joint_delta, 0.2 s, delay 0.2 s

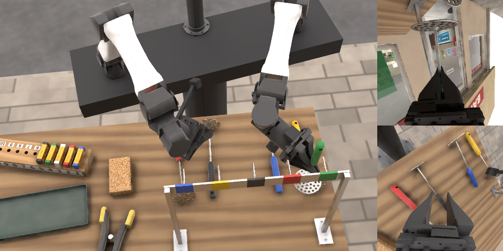R joints 13 28 87 58 63 66, 419 -98 133, -1 47 -88, 78 55 28, 32. L joints 31 46 72 -2 150 17, 639 118 172, 83 51 -22, -50 86 9, 3. Camera 1116 -246 1228, -55 8 -83, 26 96 -8

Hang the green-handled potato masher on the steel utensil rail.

L497510492500499498497
